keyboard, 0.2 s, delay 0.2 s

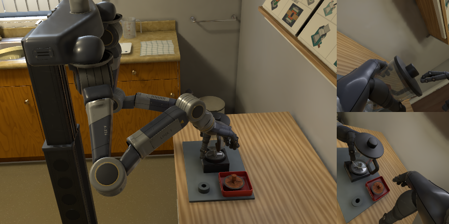R 134 702 957, 0 100 0, 84 0 54, 96, tips 15 -10 124, 22 103 125, 4 104 125, -13 104 121, -28 102 103. L 156 752 1133, 6 9 -99, -100 1 -6, 90, tips 13 8 124, 20 -102 125, 3 -93 126, -12 -94 121, -29 -105 102. Base. Camera 929, -2 50 87, 100 4 0

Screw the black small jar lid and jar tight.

R> x1 L> f12 x15
